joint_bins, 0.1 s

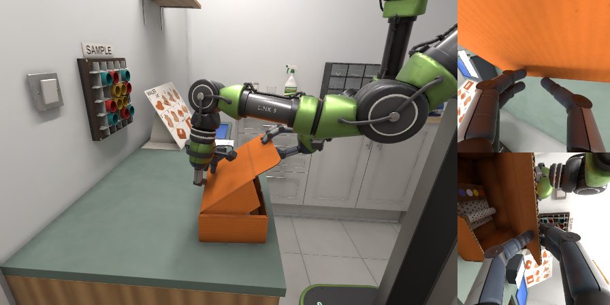R joints -46 -21 121 -30 -72 49, 461 -44 1020, 99 -1 -15, 15 0 99, 0, tips 0 -7 143, 12 7 147, -12 7 147. L joints -19 30 65 -9 -89 -86, 627 -25 926, -3 -53 -85, 29 81 -51, 23, tips 0 20 145, 12 -20 147, -12 -21 147. Torso joints 721. Base. Camera 570 578 1240, -1 -93 -38, -100 -1 3

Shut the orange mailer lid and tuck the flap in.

125 127 118 108 141 146 0 128 128 128 128 128 128 128 128 128 128 128 128 128 128 128 78 128 129 128 128 128 128 128 128 128 128 128 128 128
